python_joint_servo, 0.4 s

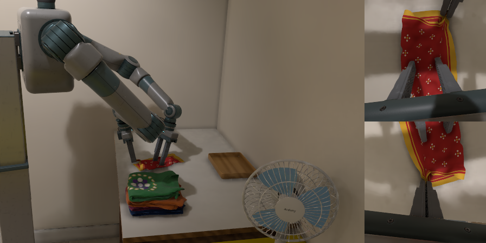R joints 44 8 -94 100 31 -93 111, 420 57 806, 21 -6 -98, -28 -96 -1, 2. L joints 66 10 -110 67 94 -65 -111, 538 19 796, -28 -6 -96, -21 98 0, 45. Torso joints 889. Base. Camera -101 -1444 1539, 44 84 -32, 89 -44 5
right.servo_j([0.764, 0.136, -1.647, 1.744, 0.536, -1.619, 1.932])
right.gripper.move(0.002)
left.servo_j([1.161, 0.169, -1.923, 1.165, 1.636, -1.130, -1.942])
left.gripper.move(0.045)
torso.move(0.889)
base.move(0.000, 0.000, 0.000)

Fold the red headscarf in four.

right.servo_j([0.702, 0.084, -1.606, 1.705, 0.457, -1.711, 2.139])
right.gripper.move(0.000)
left.servo_j([1.160, 0.168, -1.924, 1.163, 1.636, -1.130, -1.943])
